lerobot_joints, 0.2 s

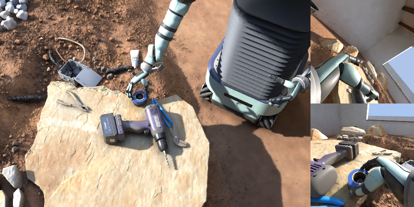R joints 25 21 -2 38 4 22 64, 481 -377 37, 50 43 -76, 69 -72 5, 55, tips 13 5 105, 18 73 105, 3 73 105. L joints 0 30 -39 96 15 47 70, 356 100 287, 38 -91 17, -92 -37 12, 81, tips 13 10 103, 18 -89 104, 3 -89 105. Torso joints 24. Camera 1091 69 1146, -47 -28 -84, -51 86 0
{"right_j1.pos": 24.7, "right_j2.pos": 20.8, "right_j3.pos": -2.2, "right_j4.pos": 38.5, "right_j5.pos": 3.6, "right_j6.pos": 22.0, "right_j7.pos": 63.7, "right_grip.pos": 69, "right_thumb_x.pos": 12.8, "right_thumb_y.pos": 4.9, "right_thumb_z.pos": 104.5, "right_index_x.pos": 17.7, "right_index_y.pos": 72.6, "right_index_z.pos": 105.2, "right_middle_x.pos": 3.4, "right_middle_y.pos": 73.2, "right_middle_z.pos": 105.0, "left_j1.pos": 0.1, "left_j2.pos": 30.3, "left_j3.pos": -38.5, "left_j4.pos": 96.1, "left_j5.pos": 14.9, "left_j6.pos": 47.0, "left_j7.pos": 69.9, "left_grip.pos": 100, "left_thumb_x.pos": 12.7, "left_thumb_y.pos": 10.3, "left_thumb_z.pos": 103.3, "left_index_x.pos": 17.8, "left_index_y.pos": -89.0, "left_index_z.pos": 104.3, "left_middle_x.pos": 3.4, "left_middle_y.pos": -89.5, "left_middle_z.pos": 105.3, "t1.pos": 24.2}

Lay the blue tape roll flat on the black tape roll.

{"right_j1.pos": 24.4, "right_j2.pos": 20.9, "right_j3.pos": -2.1, "right_j4.pos": 39.2, "right_j5.pos": 3.7, "right_j6.pos": 21.5, "right_j7.pos": 63.8, "right_grip.pos": 52, "right_thumb_x.pos": 11.9, "right_thumb_y.pos": 4.9, "right_thumb_z.pos": 104.5, "right_index_x.pos": 17.7, "right_index_y.pos": 71.6, "right_index_z.pos": 105.2, "right_middle_x.pos": 3.4, "right_middle_y.pos": 72.2, "right_middle_z.pos": 105.0, "left_j1.pos": 0.1, "left_j2.pos": 30.3, "left_j3.pos": -38.5, "left_j4.pos": 96.1, "left_j5.pos": 14.9, "left_j6.pos": 47.0, "left_j7.pos": 69.9, "left_grip.pos": 100, "left_thumb_x.pos": 12.7, "left_thumb_y.pos": 10.2, "left_thumb_z.pos": 103.3, "left_index_x.pos": 17.8, "left_index_y.pos": -89.0, "left_index_z.pos": 104.3, "left_middle_x.pos": 3.4, "left_middle_y.pos": -89.4, "left_middle_z.pos": 105.3, "t1.pos": 24.2}
